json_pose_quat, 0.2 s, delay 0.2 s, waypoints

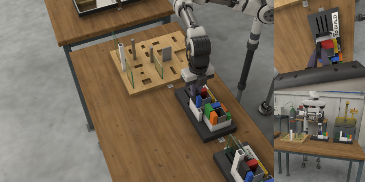R 687 138 126, 1 -1 -100, -99 13 -1, 14. Base. Camera 1192 812 1071, -25 -62 -74, -89 45 -8
{"arm": {"position": [0.687, 0.138, 0.126], "rotation": [0.002, -0.661, 0.750, -0.007], "gripper": 0.014}, "base": [0.000, 0.000, 0.000]}

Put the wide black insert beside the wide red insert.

{"arm": {"position": [0.689, 0.138, 0.122], "rotation": [0.003, -0.661, 0.750, -0.003], "gripper": 0.000}}
